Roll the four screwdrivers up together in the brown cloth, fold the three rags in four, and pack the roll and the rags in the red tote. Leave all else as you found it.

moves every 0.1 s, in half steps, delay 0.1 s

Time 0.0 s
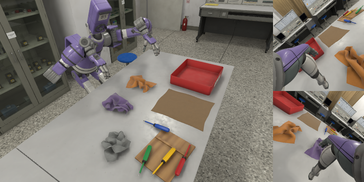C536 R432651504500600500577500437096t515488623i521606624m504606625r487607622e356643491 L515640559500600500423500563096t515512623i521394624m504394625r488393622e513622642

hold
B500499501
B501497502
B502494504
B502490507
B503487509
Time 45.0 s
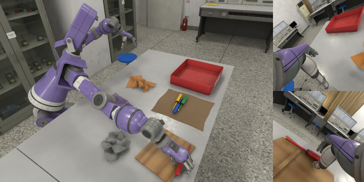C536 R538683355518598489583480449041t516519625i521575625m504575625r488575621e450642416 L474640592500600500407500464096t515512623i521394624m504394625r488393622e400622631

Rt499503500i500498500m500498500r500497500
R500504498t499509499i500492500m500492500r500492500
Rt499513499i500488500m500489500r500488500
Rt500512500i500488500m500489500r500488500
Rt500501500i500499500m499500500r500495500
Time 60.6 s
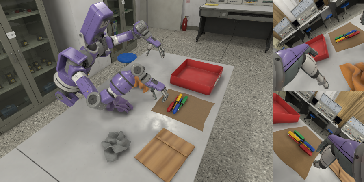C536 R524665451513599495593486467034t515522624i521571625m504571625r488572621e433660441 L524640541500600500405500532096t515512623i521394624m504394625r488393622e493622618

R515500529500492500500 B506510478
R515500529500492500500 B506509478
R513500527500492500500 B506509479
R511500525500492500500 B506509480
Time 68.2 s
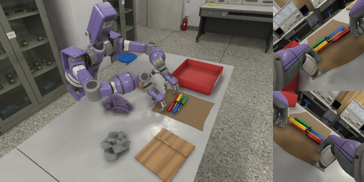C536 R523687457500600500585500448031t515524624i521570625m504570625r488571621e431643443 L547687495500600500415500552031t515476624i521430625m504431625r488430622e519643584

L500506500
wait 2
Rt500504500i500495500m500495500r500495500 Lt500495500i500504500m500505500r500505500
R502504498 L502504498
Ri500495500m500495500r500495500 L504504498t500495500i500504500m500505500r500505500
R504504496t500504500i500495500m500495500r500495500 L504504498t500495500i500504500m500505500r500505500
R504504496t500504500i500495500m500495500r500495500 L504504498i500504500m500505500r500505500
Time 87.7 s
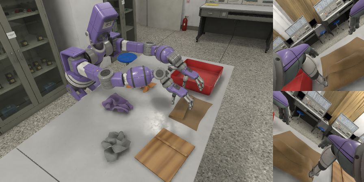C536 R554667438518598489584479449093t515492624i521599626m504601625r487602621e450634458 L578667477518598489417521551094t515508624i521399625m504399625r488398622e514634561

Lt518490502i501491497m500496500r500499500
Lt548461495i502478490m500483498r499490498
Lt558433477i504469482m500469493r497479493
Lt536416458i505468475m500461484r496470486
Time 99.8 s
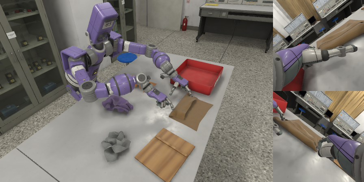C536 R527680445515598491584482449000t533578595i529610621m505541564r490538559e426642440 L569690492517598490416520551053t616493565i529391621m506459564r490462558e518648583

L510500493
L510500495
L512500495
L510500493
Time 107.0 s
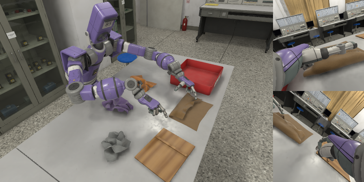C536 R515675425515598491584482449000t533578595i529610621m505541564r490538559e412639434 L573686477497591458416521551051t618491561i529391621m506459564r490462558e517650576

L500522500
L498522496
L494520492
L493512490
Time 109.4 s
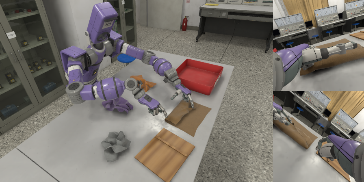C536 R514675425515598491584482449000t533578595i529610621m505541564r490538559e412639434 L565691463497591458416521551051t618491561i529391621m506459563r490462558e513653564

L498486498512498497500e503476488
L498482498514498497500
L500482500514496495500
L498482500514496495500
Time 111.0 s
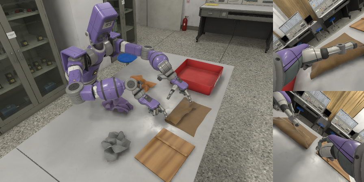C536 R514675425515598491584482449000t533578595i529610621m505541564r490538559e412640434 L559677464512599493416514552051t618491561i529391621m506459564r490462558e510638552

Rt495499502
Rt492484516
Rt490476522
Rt494477518
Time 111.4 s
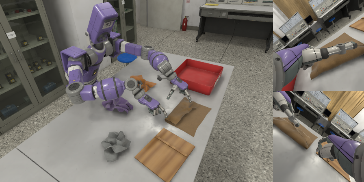C536 R514675425515598491584482449000t526566609i529610621m505541564r490538559e412640434 L559677464512599493416514552051t618491561i529391621m506459564r490462558e510638552

Rt497473514
Rt500465512
Rt501464509
Rt501463504
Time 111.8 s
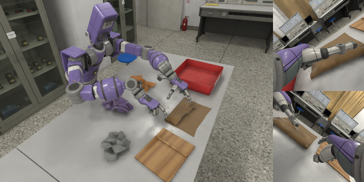C536 R514675425515598491584482449027t523533625i529610621m505541564r490538559e412640434 L559677464512599493416514552051t618491561i529391621m506459564r490462558e510638552

Rt500462498
Rt498463493
Rt497465488
hold
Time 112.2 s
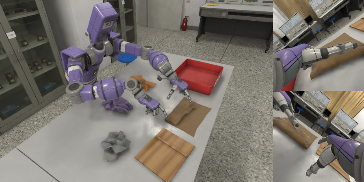C536 R514675425515598491584482449079t522482621i529610621m505541564r490538559e412640434 L559677464512599493416514552051t618491561i529391621m506459564r490462558e510638552

hold
R510498506 L504496508
R521498513502500502500 L509492518500500502500
R537496524502500504500 L516486533
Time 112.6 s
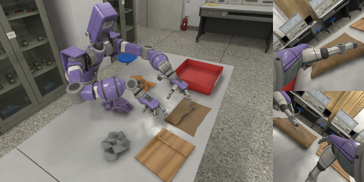C536 R516675425515598491584483449090t521470615i529610621m505541564r490538559e412640434 L559676465512599493416514552051t618491561i529391621m506459564r490462558e510638553

R548494532502500504500 L520482541502500504500
R556492537502500504500 L522478547504500504500e516486539
R558492539504500504500 L521476551504500504500e518482541
R558494539504500504500 L521478551502500504500
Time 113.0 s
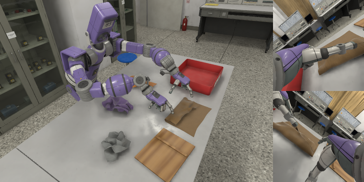C536 R526674432512599493585486448090t521470615i529610621m505541564r490538559e423639438 L563672473510599494415511552051t618491561i529391621m506459564r490462558e514636560

R558498539502500506500 L522480549502500504500
R552500535e558490537 L518484539
R548506532502500502500e552492537 L514488533502500502500
R546510532502500502500e548494538 L512492531502500502500
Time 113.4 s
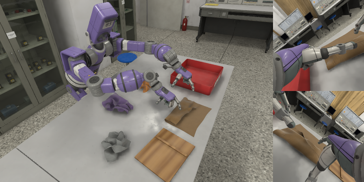C536 R538674440508600495585491448090t521470615i529610621m505541564r490538559e439637447 L568668484507600495415509552051t618491561i529391621m506459564r490462558e517634569

R546512534502500502500 L512494531502500502500
R548510534 L512494531502500502500
R546512532502500502500 L512494531
R546512532 L513494529502500502500
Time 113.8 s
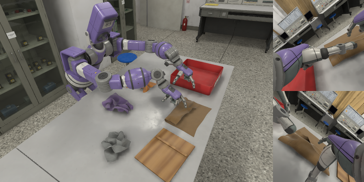C536 R548676447506600497585493448090t521470615i529610621m505541564r490538559e449636457 L570667490506600497415507552051t618491561i529391621m506459564r490462558e518634574

R546510532500500502500 L513494527
R539508526500500502500 L509496522500500502500
R527506517 L505496516500500502500
R512502507 L504498508
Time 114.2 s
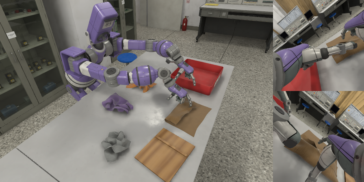C536 R556678453504600497585495448090t521470615i529610621m505541564r490538559e457636468 L572666495505600497415506552051t618491561i529391621m506459564r490462558e519633577

R504500502
L500500500
hold
Lt496506507
R500500500 Lt492518509
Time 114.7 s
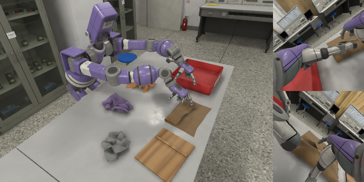C536 R556678453505600497585495448090t521470615i529610621m505541564r490538559e458636468 L572666495504600497415505552051t617491561i529391621m506459564r490462558e519633577

Lt491523506
Lt490520507
Lt489513509
Lt489508511
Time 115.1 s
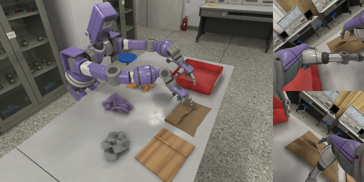C536 R556678453505600497585495448090t521470615i529610621m505541564r490538559e458636468 L572666495504600497415505552073t608513571i529391621m506459564r490462558e519633577

Lt488507512
Lt484507514
Lt484506513
Lt486506510
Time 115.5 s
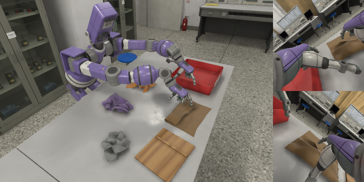C536 R556678453505600497585495448090t521470615i529610621m505541564r490538559e458636468 L572666495504600497415505552083t589523590i529391621m506459564r490462558e519633577

Lt485504510
Lt484505508
Lt484508505
R500500502 Lt484507504
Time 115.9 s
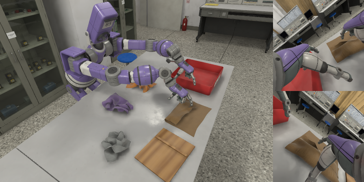C536 R556678453505600497585495448090t521470615i529610621m505541564r490538559e458636468 L572666495504600497415505552083t573523604i529391621m506459564r490462558e519633577

R504504508 Lt484503505
R509508514502500502500 Lt484502505
R511512517 Lt482501505
R509514516502500502500 Lt481500505
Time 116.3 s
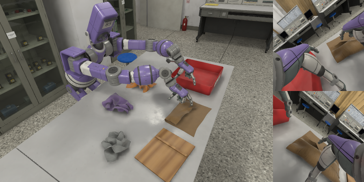C536 R557679455504600498585496448090t521470615i529610621m505541564r490538559e459636472 L572666495504600497415505552091t550531610i529391621m506459564r490462558e519633577

R506518508 Lt481500504
R504520504 Lt482500502
R500522500 Lt487502499
R498520500
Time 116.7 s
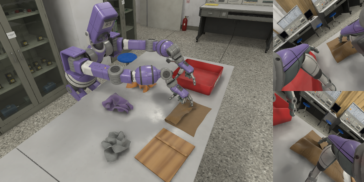C536 R558682457503600498585497448090t521470615i529610621m505541564r490538559e461637474 L572666495504600497415505552086t529526617i529391621m506459564r490462558e519633577

R496516494
R494512492
R493508488
R491502486
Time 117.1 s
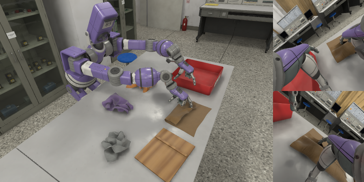C536 R558686456503600498585496448090t521470615i529610621m505541564r490538559e460639473 L572666495504600497415505552090t521530614i529391621m506459564r490462558e519633577

R491500486
R489500483
R491502484
R491500486
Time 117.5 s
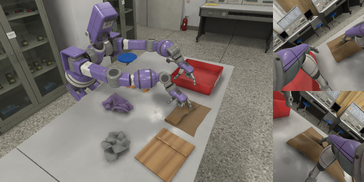C536 R555686452503600498585496448090t521470615i529610621m505541564r490538559e457640468 L572666495504600497415505552090t521530614i529391621m506459564r490462558e519633577

R491500486
R491500484
R491500484
R491500484
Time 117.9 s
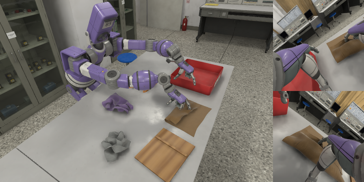C536 R554686449503600498585496448090t521470615i529610621m505541564r490538559e455641466 L572666495504600497415505552090t521530614i529391621m506459564r490462558e519633577

R493500484
R493500484
R493500484e497494490
R493500484e495492490
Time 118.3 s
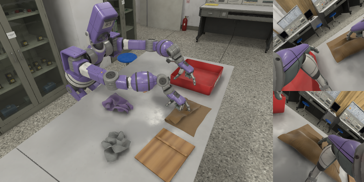C536 R552686446503600498585497448090t521470615i529610621m505541564r490538559e454640463 L572666495504600497415505552090t521530614i529391621m506459564r490462558e519633577

R493498484
R493500486
hold
hold
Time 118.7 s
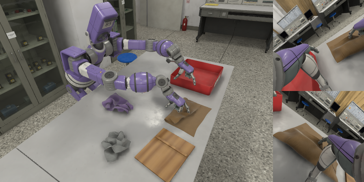C536 R550686443503600498585496448090t521470615i529610621m505541564r490538559e453640462 L572666495504600497415505552090t521530614i529391621m506459564r490462558e519633577

R500500500
hold
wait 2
R496500496
R491500490
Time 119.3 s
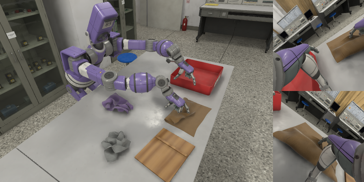C536 R550686443503600498585496448090t521470615i529610621m505541564r490538559e453640462 L572666495504600497415505552090t521530614i529391621m506459564r490462558e519633577

R487500485
R487500485
R487500487
R487500487
